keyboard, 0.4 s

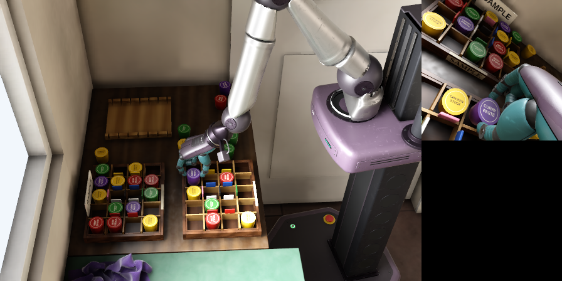R -47 1213 1042, 0 100 0, -100 0 6, 21, tips 15 22 125, 15 72 125, 7 44 66, -10 41 59, -22 40 54. Base. Camera 1287, 0 72 69, 100 0 0

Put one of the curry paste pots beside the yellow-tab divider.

> f16 w1 x15
